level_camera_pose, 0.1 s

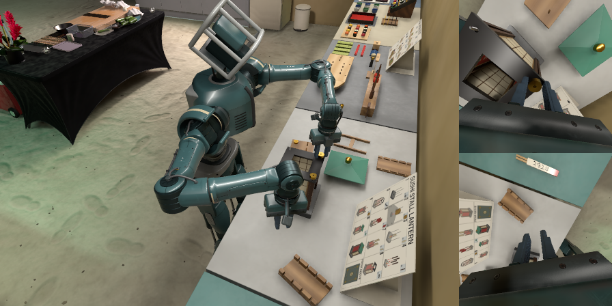R 130 766 541, 0 100 1, -99 0 -11, 21. L 347 850 940, 0 100 0, 99 0 13, 30. Base. Camera 1086, -2 66 75, 100 4 0
R532691385500600501401500489021 L587713485500600500599500513030 B500500500

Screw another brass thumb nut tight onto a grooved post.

R533691385 L587713485500600499599500513035
